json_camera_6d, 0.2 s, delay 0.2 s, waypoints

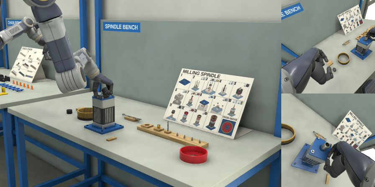R -177 27 1562, -1 97 22, 79 -13 60, 1, tips 18 35 106, 19 57 107, 7 44 73, -10 40 65, -21 39 58. L -461 -173 1781, 17 98 -7, -86 11 -50, 8, tips 18 -30 106, 18 -64 108, 6 -43 74, -10 -40 66, -21 -39 59. Base. Camera 1382, 1 -98 -22
{"right": {"position": [-0.177, 0.027, 1.562], "rotation": [-0.613, -0.180, 0.769, 0.790, -0.131, 0.599], "gripper": 0.001, "thumb": [0.018, 0.035, 0.106], "index": [0.019, 0.057, 0.107], "middle": [0.007, 0.044, 0.073], "ring": [-0.010, 0.040, 0.065], "little": [-0.021, 0.039, 0.058]}, "left": {"position": [-0.461, -0.173, 1.781], "rotation": [0.482, -0.145, -0.864, -0.860, 0.111, -0.498], "gripper": 0.008, "thumb": [0.018, -0.030, 0.106], "index": [0.018, -0.064, 0.108], "middle": [0.006, -0.043, 0.074], "ring": [-0.010, -0.040, 0.066], "little": [-0.021, -0.039, 0.059]}, "base": [0.000, 0.000, 0.000]}

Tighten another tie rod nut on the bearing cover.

{"right": {"position": [-0.177, 0.027, 1.562], "rotation": [-0.353, -0.213, 0.911, 0.936, -0.069, 0.346], "gripper": 0.001, "thumb": [0.018, 0.044, 0.102], "index": [0.020, 0.047, 0.102], "middle": [0.007, 0.044, 0.069], "ring": [-0.010, 0.040, 0.060], "little": [-0.021, 0.039, 0.054]}, "left": {"position": [-0.461, -0.174, 1.781], "rotation": [0.476, -0.145, -0.868, -0.864, 0.110, -0.492], "gripper": 0.008, "thumb": [0.018, -0.031, 0.107], "index": [0.017, -0.064, 0.108], "middle": [0.006, -0.044, 0.074], "ring": [-0.010, -0.040, 0.065], "little": [-0.021, -0.039, 0.059]}, "base": [0.000, 0.000, 0.001]}
